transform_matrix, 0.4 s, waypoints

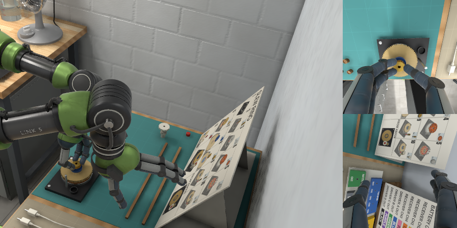R 639 -47 234, 59 19 -78, 75 23 62, 126, tips 0 -75 146, 12 74 147, -12 74 147. L 386 120 63, 1 1 -100, -22 -98 -1, 13, tips 0 16 144, 12 -15 146, -12 -13 146. Camera 736 -551 854, -11 77 -62, 97 23 11
right matrix: -0.302 0.746 0.593 0.639 0.953 0.234 0.191 -0.047 0.004 0.623 -0.782 0.234; gripper: 0.126; thumb: 0.000 -0.075 0.146; index: 0.012 0.074 0.147; middle: -0.012 0.074 0.147
left matrix: 0.975 -0.221 0.015 0.386 -0.221 -0.975 0.009 0.120 0.012 -0.012 -1.000 0.063; gripper: 0.013; thumb: 0.000 0.016 0.144; index: 0.012 -0.015 0.146; middle: -0.012 -0.013 0.146

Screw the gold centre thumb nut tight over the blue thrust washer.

right matrix: -0.302 0.746 0.593 0.639 0.953 0.234 0.191 -0.048 0.004 0.623 -0.782 0.234
left matrix: 0.801 -0.599 0.003 0.385 -0.599 -0.801 0.000 0.119 0.002 -0.002 -1.000 0.063; gripper: 0.014; thumb: 0.000 0.017 0.144; index: 0.012 -0.016 0.146; middle: -0.012 -0.014 0.146
